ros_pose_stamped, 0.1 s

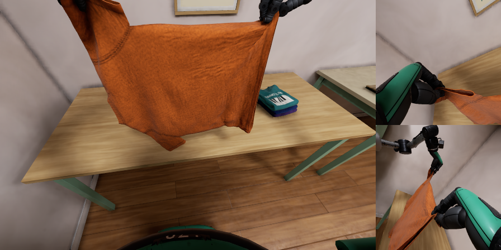R 417 -187 548, 12 49 -87, 23 83 50, 0, tips 12 46 123, 22 50 126, 4 55 127, -12 47 122, -28 49 109. L 460 173 568, 24 9 -97, -90 -35 -25, 0, tips 15 -41 125, 22 -52 126, 5 -50 125, -13 -47 121, -27 -49 109. Base. Camera 97 -6 601, 67 -5 -74, -7 -100 0
right_pose: {position: {x: 0.4174, y: -0.1868, z: 0.5476}, orientation: {x: 0.127, y: 0.957, z: 0.258, w: 0.030}}
right_gripper: {position: 0.0000}
right_thumb: {thumb_x: 0.0121, thumb_y: 0.0459, thumb_z: 0.1229}
right_index: {index_x: 0.0221, index_y: 0.0498, index_z: 0.1255}
right_middle: {middle_x: 0.0044, middle_y: 0.0550, middle_z: 0.1270}
right_ring: {ring_x: -0.0124, ring_y: 0.0471, ring_z: 0.1218}
right_little: {little_x: -0.0276, little_y: 0.0493, little_z: 0.1087}
left_pose: {position: {x: 0.4601, y: 0.1735, z: 0.5680}, orientation: {x: -0.818, y: 0.561, z: -0.072, w: 0.106}}
left_gripper: {position: 0.0000}
left_thumb: {thumb_x: 0.0151, thumb_y: -0.0413, thumb_z: 0.1248}
left_index: {index_x: 0.0219, index_y: -0.0520, index_z: 0.1262}
left_middle: {middle_x: 0.0054, middle_y: -0.0496, middle_z: 0.1254}
left_ring: {ring_x: -0.0130, ring_y: -0.0471, ring_z: 0.1212}
left_little: {little_x: -0.0272, little_y: -0.0491, little_z: 0.1094}
base: {forward: 0.0000, left: 0.0000, turn_left: 0.000}

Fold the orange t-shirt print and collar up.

right_pose: {position: {x: 0.4182, y: -0.1867, z: 0.5369}, orientation: {x: 0.130, y: 0.958, z: 0.255, w: 0.034}}
right_thumb: {thumb_x: 0.0219, thumb_y: 0.0845, thumb_z: 0.0975}
right_index: {index_x: 0.0182, index_y: 0.0247, index_z: 0.1121}
right_middle: {middle_x: 0.0050, middle_y: 0.0375, middle_z: 0.1177}
right_ring: {ring_x: -0.0124, ring_y: 0.0470, ring_z: 0.1218}
right_little: {little_x: -0.0275, little_y: 0.0501, little_z: 0.1087}
left_pose: {position: {x: 0.4610, y: 0.1738, z: 0.5563}, orientation: {x: -0.809, y: 0.572, z: -0.077, w: 0.110}}
left_gripper: {position: 0.0006}
left_thumb: {thumb_x: 0.0220, thumb_y: -0.0863, thumb_z: 0.0966}
left_index: {index_x: 0.0179, index_y: -0.0230, index_z: 0.1109}
left_middle: {middle_x: 0.0049, middle_y: -0.0371, middle_z: 0.1184}
left_ring: {ring_x: -0.0130, ring_y: -0.0469, ring_z: 0.1211}
left_little: {little_x: -0.0272, little_y: -0.0493, little_z: 0.1093}
base: {forward: -0.0001, left: -0.0001, turn_left: 0.000}
